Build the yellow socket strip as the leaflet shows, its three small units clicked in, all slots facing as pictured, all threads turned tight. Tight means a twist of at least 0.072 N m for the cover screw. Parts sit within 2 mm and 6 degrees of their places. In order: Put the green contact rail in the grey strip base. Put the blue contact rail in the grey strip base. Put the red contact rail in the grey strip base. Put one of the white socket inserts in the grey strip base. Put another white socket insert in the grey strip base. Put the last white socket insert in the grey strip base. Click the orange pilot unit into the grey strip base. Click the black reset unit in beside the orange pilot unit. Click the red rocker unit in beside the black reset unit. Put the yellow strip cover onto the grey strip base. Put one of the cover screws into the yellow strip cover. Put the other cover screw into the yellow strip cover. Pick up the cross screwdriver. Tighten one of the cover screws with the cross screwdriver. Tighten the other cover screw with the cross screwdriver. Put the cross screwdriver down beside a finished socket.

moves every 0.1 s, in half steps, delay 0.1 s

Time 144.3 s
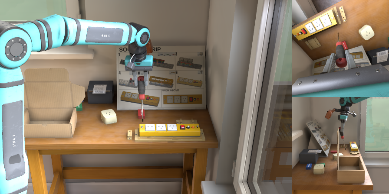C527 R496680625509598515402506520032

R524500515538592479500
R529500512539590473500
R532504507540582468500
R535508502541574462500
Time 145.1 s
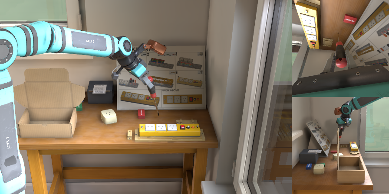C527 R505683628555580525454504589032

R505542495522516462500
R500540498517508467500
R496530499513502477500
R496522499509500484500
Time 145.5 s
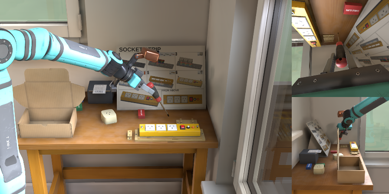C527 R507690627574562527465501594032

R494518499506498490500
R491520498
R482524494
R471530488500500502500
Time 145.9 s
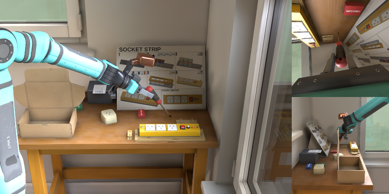C527 R506693627577557529465500594032

R457540481499500504500
R450552479497500507500
R448562477497500507500
R448566479497500507500
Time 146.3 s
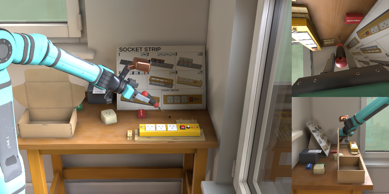C527 R501699625576558529465500594032

R450572480497500507500
R455576482497500507500
R462580484497500507500
R468580487497500507500
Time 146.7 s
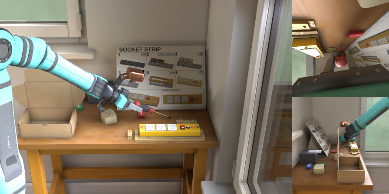C527 R493711622575560528465500594032

R475572489497500507500
R482562492497500507500
R488546494
R493532495
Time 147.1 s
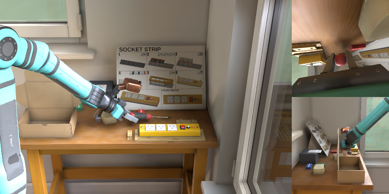C527 R489722620573563527465500594032

R495520497498500502500
R497510497
hold
hold
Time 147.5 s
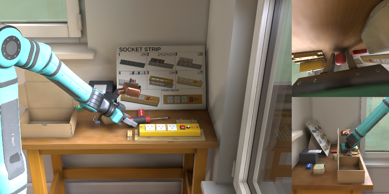C527 R489725620572564527465500594032

hold
R500500498500500502511
hold
hold
hold
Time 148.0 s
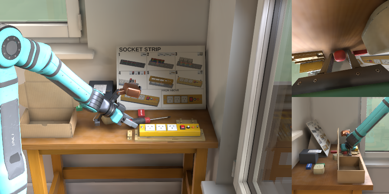C527 R489725620572564527465500594043

hold
hold
R502496502500502500500
R505496505
R508496506
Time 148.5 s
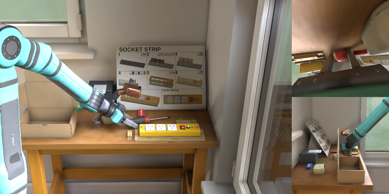C527 R489725620572564527465500594043

R510496506500502498500
hold
hold
R500498502500500500500
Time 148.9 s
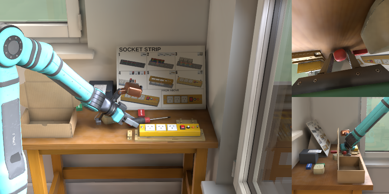C527 R490725621572564526466500594043

R500498500500500500497
hold
R500498498500500500497
hold
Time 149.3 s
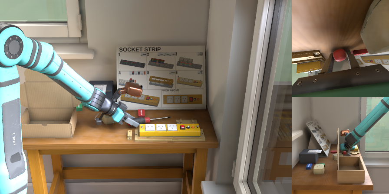C527 R490725621572564526466500594037

R500498498500500500497
hold
R500498500500500500497
hold
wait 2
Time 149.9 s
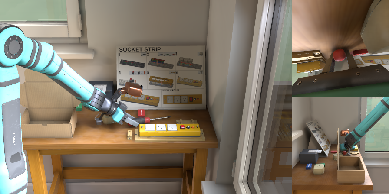C527 R490725621572564526466500594033

R500482498
R500466498
R500440498500500502500
R500420498499500504500
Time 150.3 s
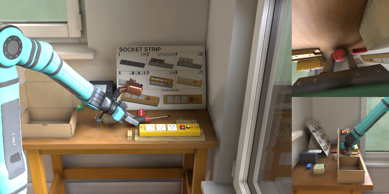C527 R490723621572564526466501594033

R502406500496498511500
R502402500494496518500
R504408501490494527500
R502416502487492534500
